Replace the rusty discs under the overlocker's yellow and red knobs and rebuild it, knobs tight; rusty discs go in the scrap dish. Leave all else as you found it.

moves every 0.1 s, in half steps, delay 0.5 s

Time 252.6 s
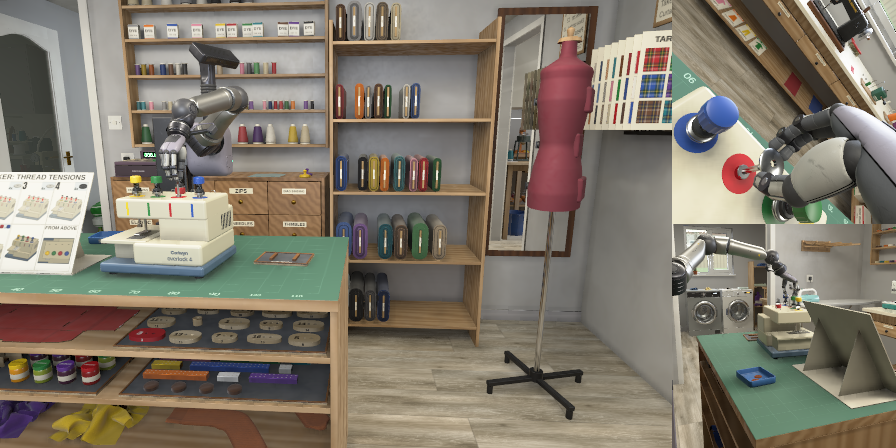C513 R387531558500600501483501401023t514522604i520557605m506557605r491535551e411475652

hold
R501502502
R501506502
R499514503
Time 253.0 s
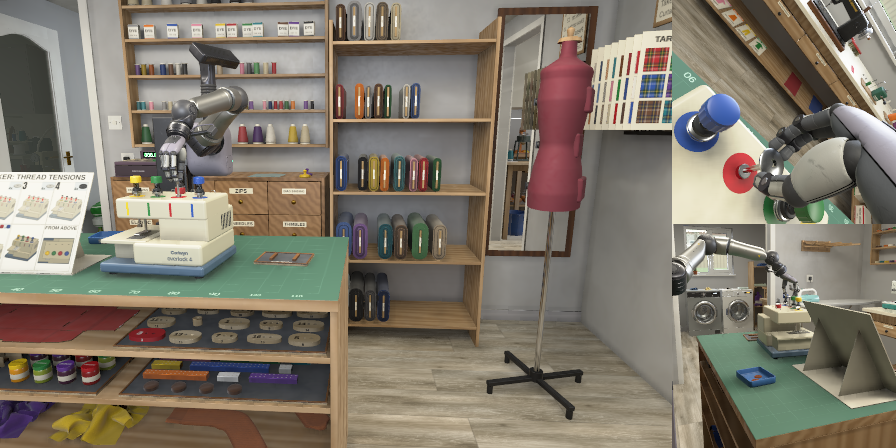C513 R387532558500600501483501401023t514521604i520557605m506557605r491535551e411475652

R499520503
R499524503
R499528503
R499530503
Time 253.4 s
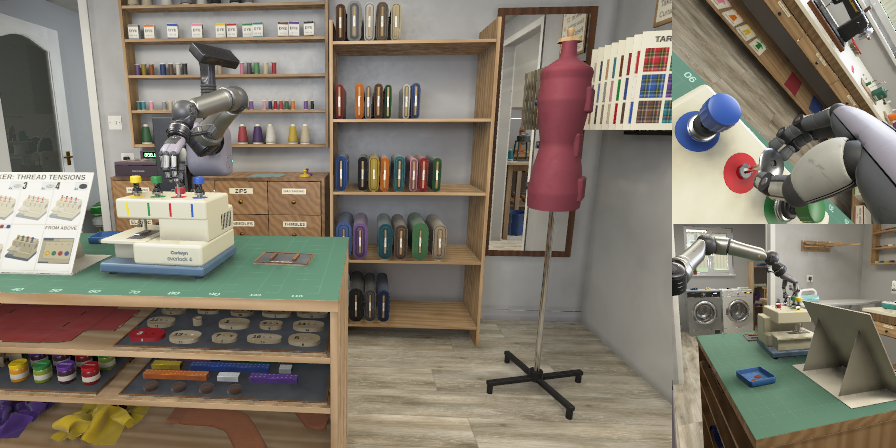C513 R387533558500600501483501401023t514522604i520557605m506557605r491535551e411475652

R500532500t499500500i500501500m500501501r500499504e503514492
R500526500
R501518502t499494500i500506500m500505500r500499504
Rt499491500i500508500m500508500r500500502
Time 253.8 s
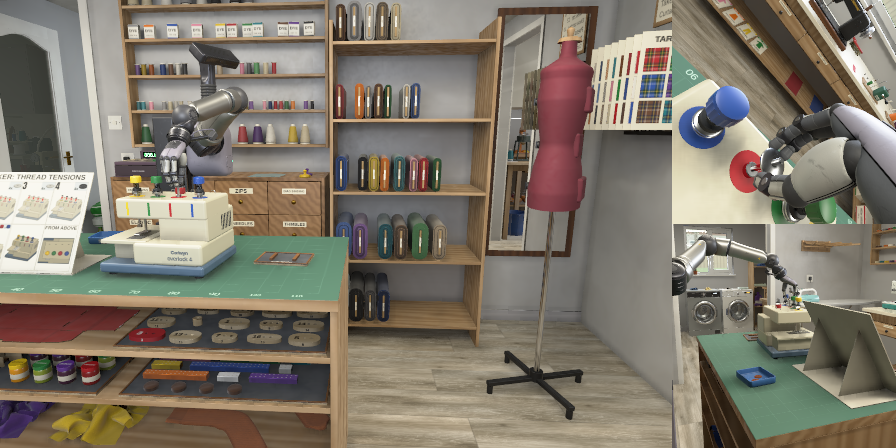C513 R387536558500600501483501401022t514522604i520556605m506557605r491535551e411475651

R499504503t500492500i500507500
R499500503
Rt500498500
hold
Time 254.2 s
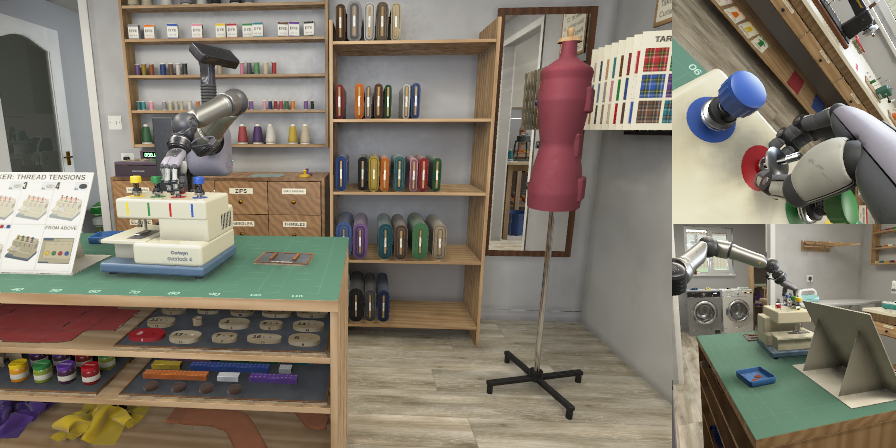C513 R387541558500600501483501401022t513522604i520557605m506557605r492534554e411477650

hold
hold
R499488503
R499476503
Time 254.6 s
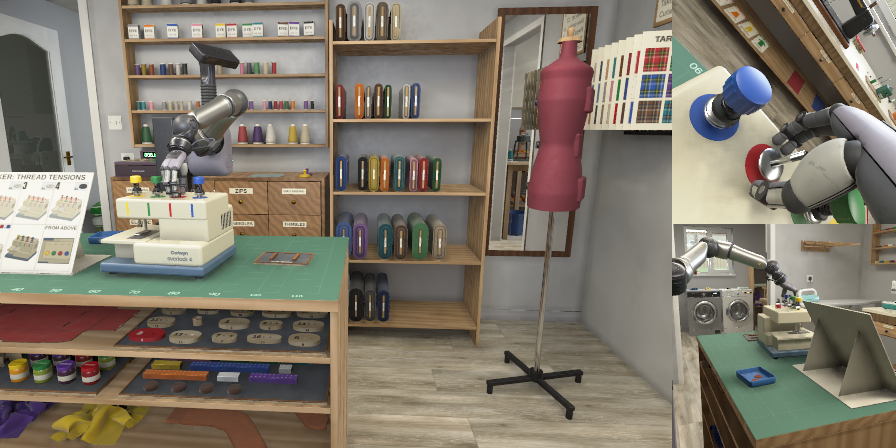C513 R387542558500600501483501401038t513514604i520564605m506564605r492534556e411477650

R499454503
R499436503
R500424504
R498422510
R494436523e506480524
R490452541e511476535
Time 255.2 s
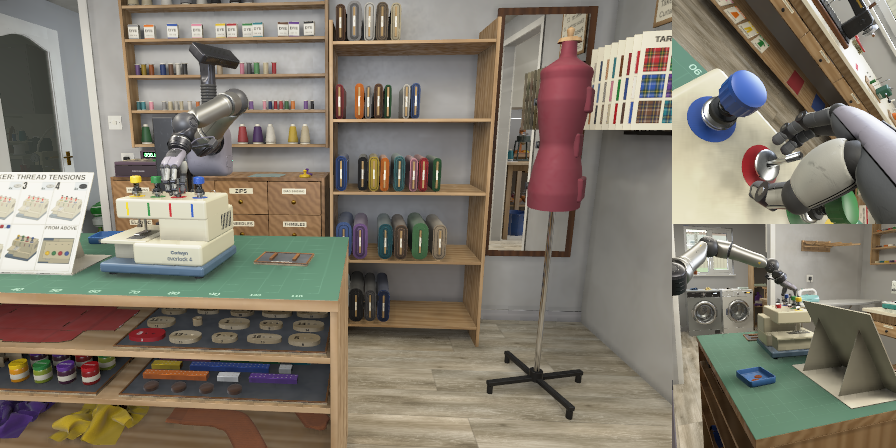C513 R387540558500600501483501401038t512514604i520565605m506564605r492534556e411477650

R485472562
R482486575498500501500
R481498575
R483508567
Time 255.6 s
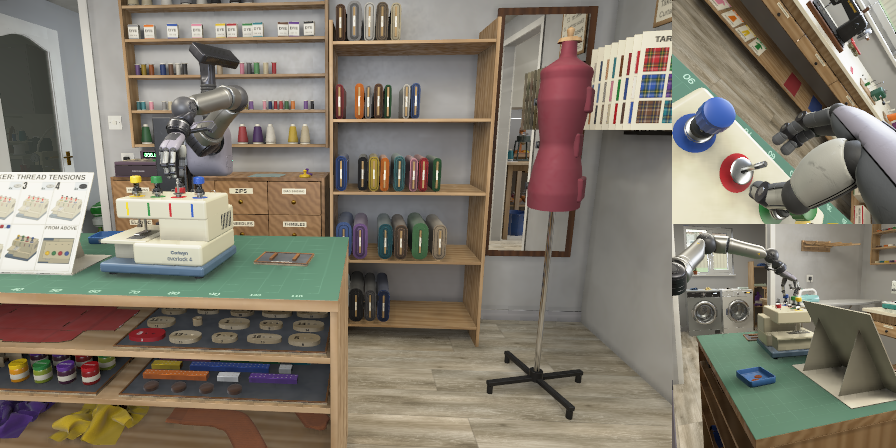C513 R387528559500600500483501401038t512514604i520565605m506564605r492534556e410474652

R488520547
R494530528
R498530513
R500522504
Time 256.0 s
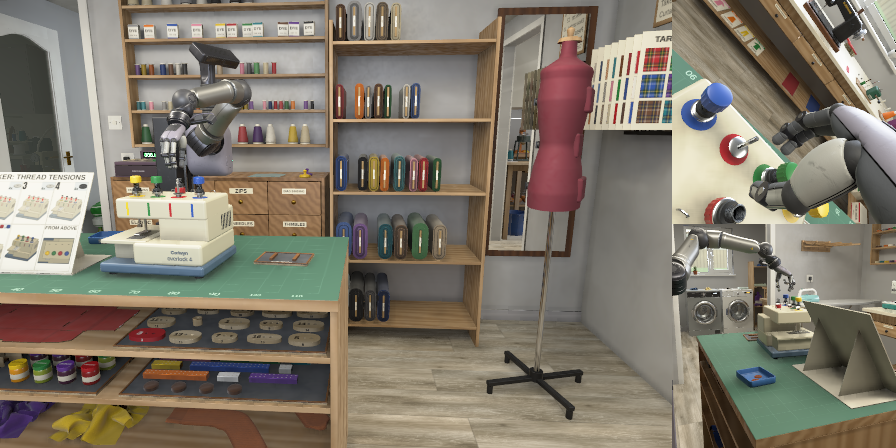C513 R384524569500600500483500401038t512514604i520565605m506564605r492534556e413469659

R499512503
hold
hold
hold
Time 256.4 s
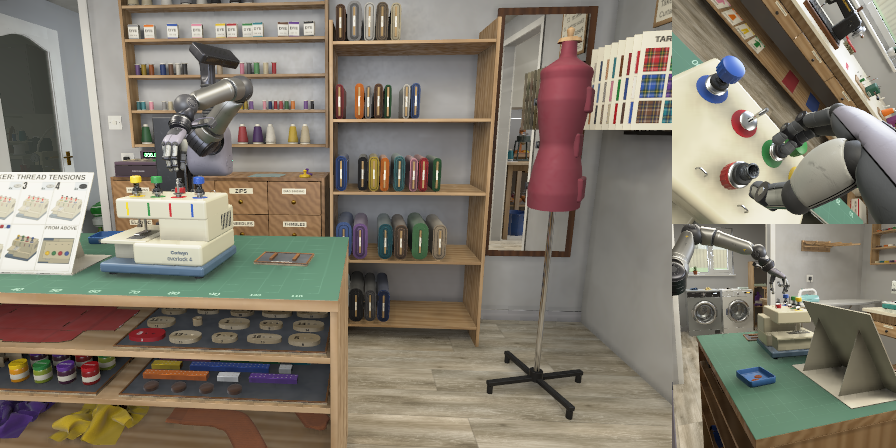C513 R383527576500600499483499401038t512514604i520565605m506564605r492534556e413465666

R499506503e504508495
R499516503
R499530503
R499538503
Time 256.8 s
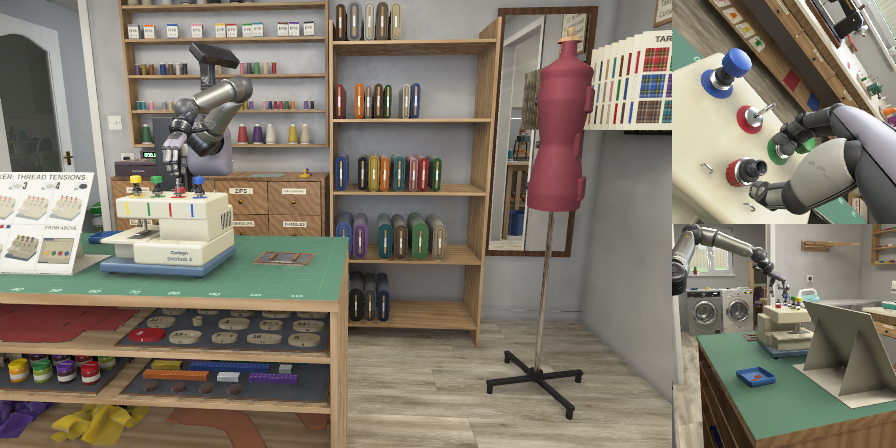C513 R383530576500600500483500401038t512514604i520565605m506564605r492534556e413465665

R499540503
R500534504
R502524504
R501514502
R501506502
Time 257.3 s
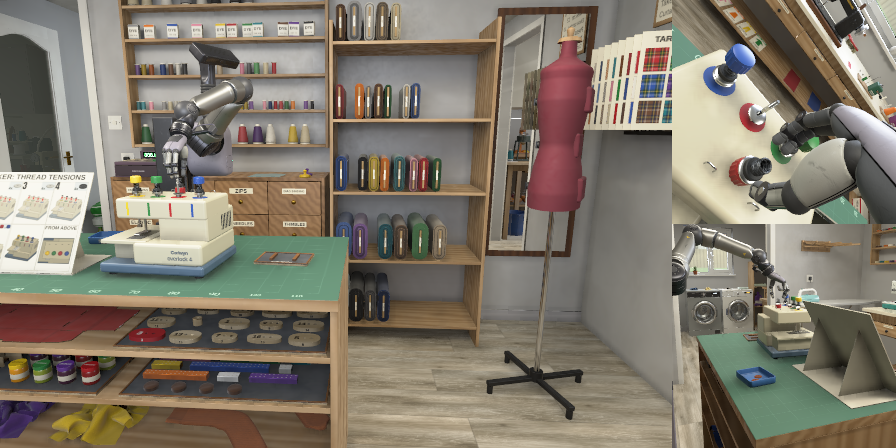C513 R382532576500600500483500401038t512514604i520565605m506564605r492534556e413466665

hold
hold
Rt500505500i500496500m500496500
R499498503m500495500
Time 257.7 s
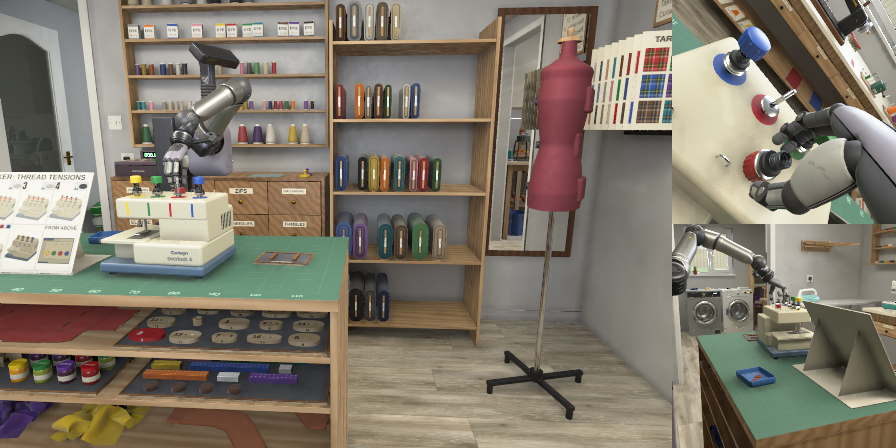C513 R382538576500600500483500401038t512514604i520565605m506564605r492534556e412466663

Rt500505500i500495500m500495500
Rt500504500i500496500m500495500
Rt500504500i500496500m500497500
Ri500499500r500500499
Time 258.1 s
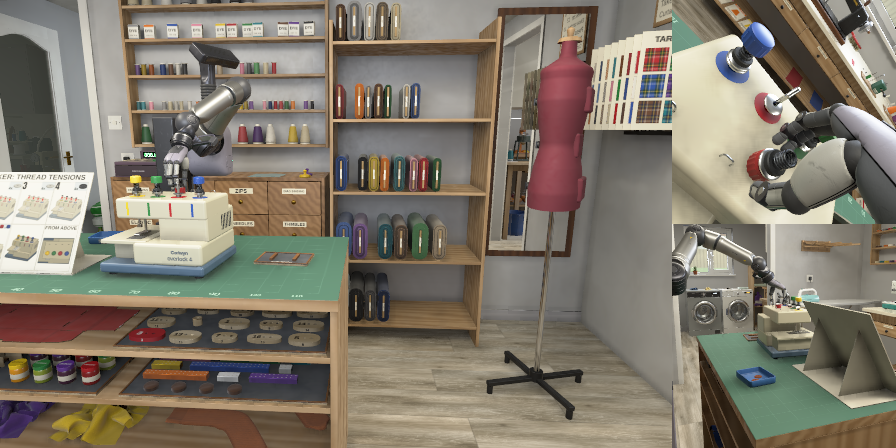C513 R383539576500600500483500401038t512514604i520564605m506564605r492534556e412466662

Ri500499500
Rt500503500m500498500
Rt500503499i500498500m500498499r500500498
R501496502t500504499i500497500m500497499
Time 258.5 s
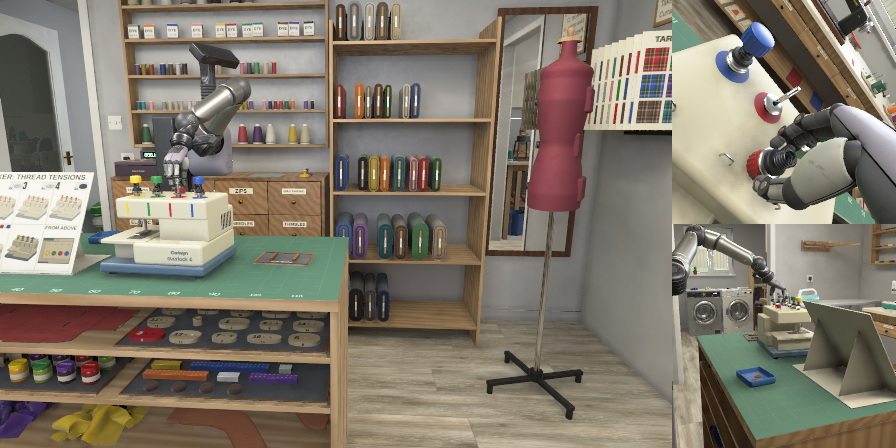C513 R382539576500600500483500401026t513520604i520558605m506558605r492534556e412466662

R501492502m500497499r500500498
R501488502r500501498
R499484503
hold
R499492503
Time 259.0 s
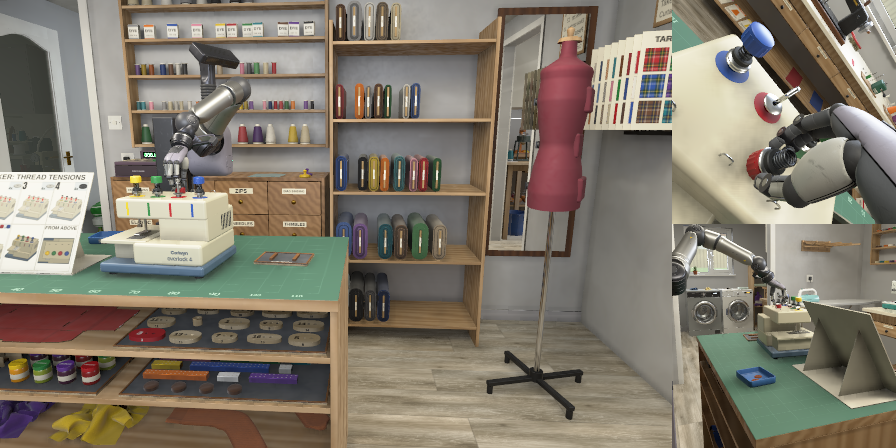C513 R382539576500600500483500401023t513521604i520557605m506556605r492534554e412466662

hold
hold
R499490503
R499480503
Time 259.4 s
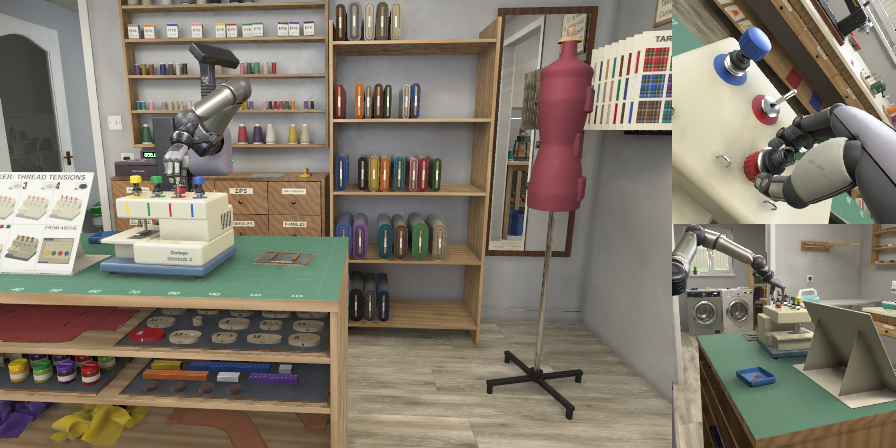C513 R383538576500600500483500401022t513521604i520557606m506556605r491535552e412466663

R499466503t500503500m500499500
R501456502
R501448502
R502446499t500502500i500499500e509504509
R503452485r500499501
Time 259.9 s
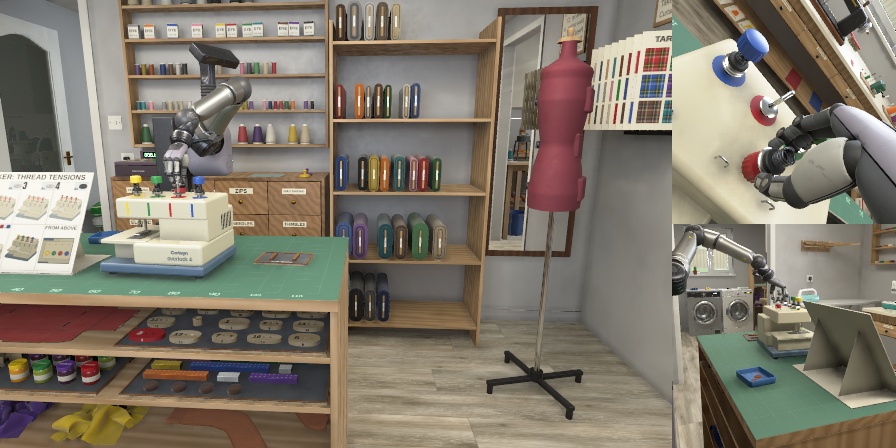C513 R382537576500600500483500401022t513521604i520557606m506556605r491535552e412465663

R508462469
R514476445i499500499r500500501
R518490430t501501499m500499500r500500501
R518500427r500500501
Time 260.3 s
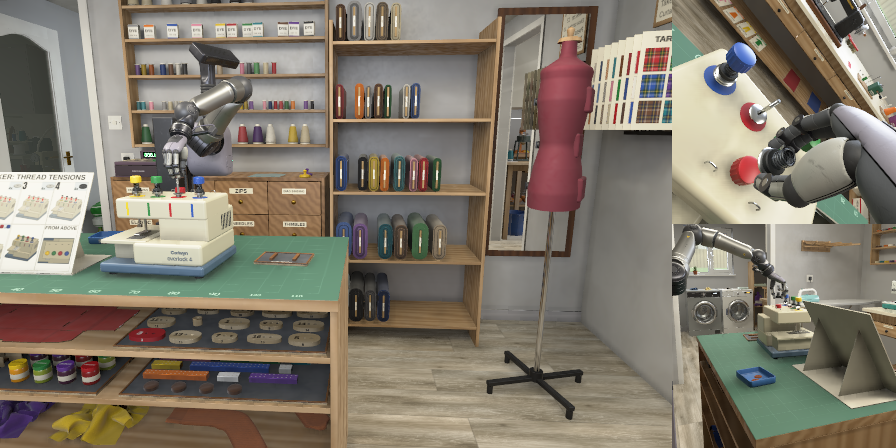C513 R383531576500600500483500401023t513521605i520556606m506556605r491535552e413465665

R519508436i500499500r500500501
R513518455t500504499i500498500
R509526475t500505499m500498499r500500499
R504526491r500500498
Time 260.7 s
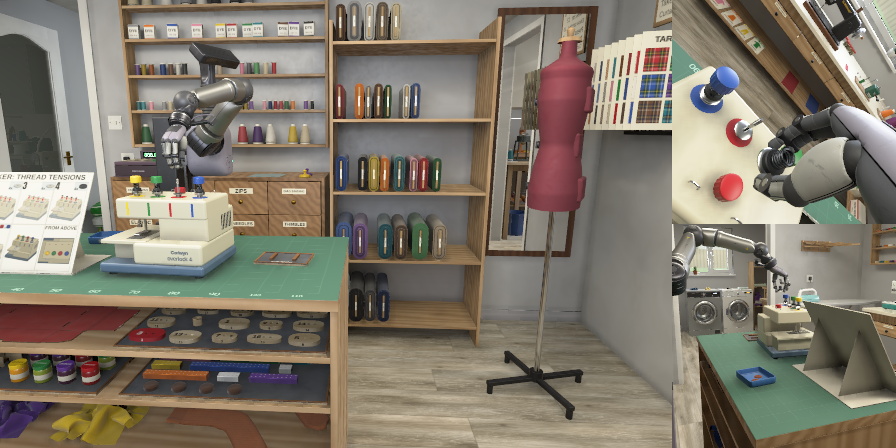C513 R384524572500600500483500401023t513521605i520557605m506556605r492534552e413467663

R501520497
R500512500t499504500
R499506503
hold
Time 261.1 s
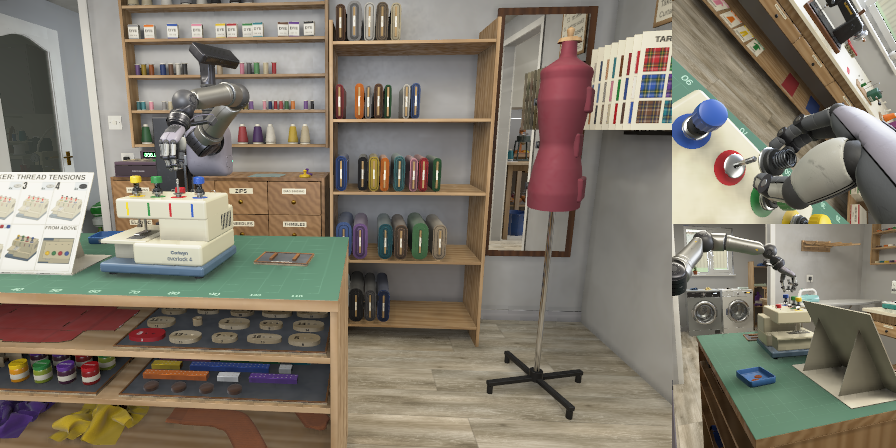C513 R387525560500600500483500402023t513521604i520557605m506556606r491534554e411472654

hold
Rt500502499
Ri500499500m500499500
Rt500501500r500500501
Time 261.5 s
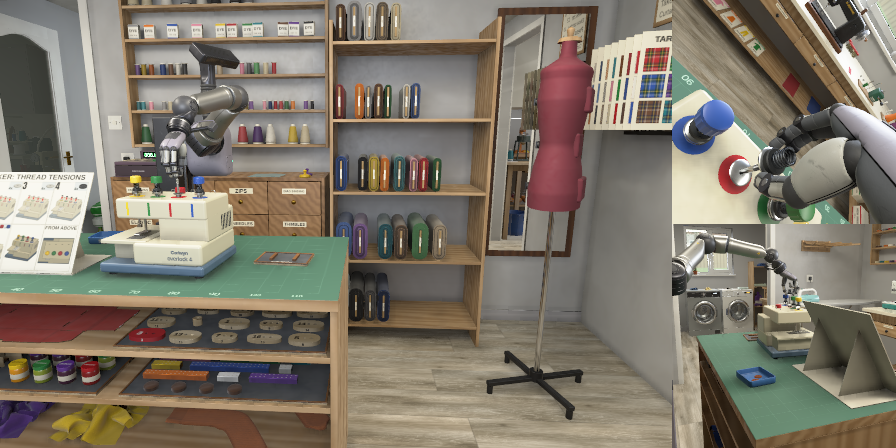C513 R387529558500600500483500401022t513521604i520557605m506556605r492534552e411474652

R499500503t500503500
R500502504t500504499i500498499m500498499
hold
R500502504i500498500
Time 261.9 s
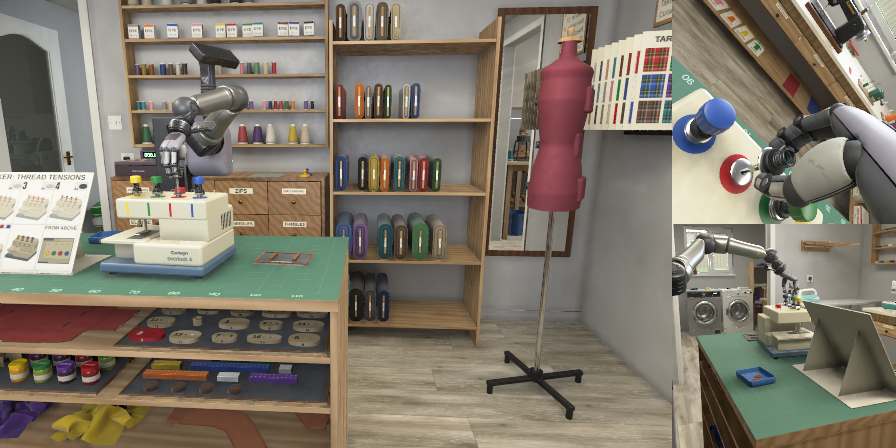C513 R387530559500600500483500401022t512521604i520557605m506556605r492534552e411474653

R499502503
R499504503t500504500m500498500r500500499
hold
R499502503i500497499
